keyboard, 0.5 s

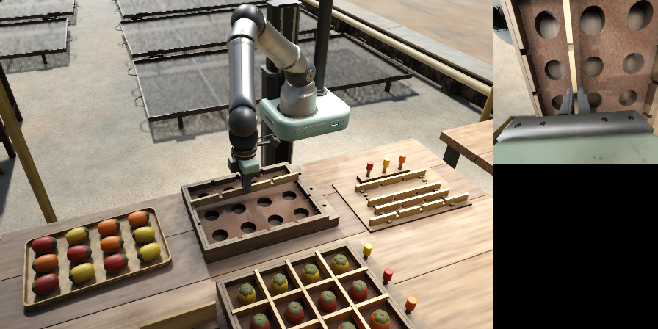R -9 736 889, 3 100 1, 35 0 -94, 7. Base. Camera 802, -1 59 81, 100 1 0

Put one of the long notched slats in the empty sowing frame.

> f10 j1 x7
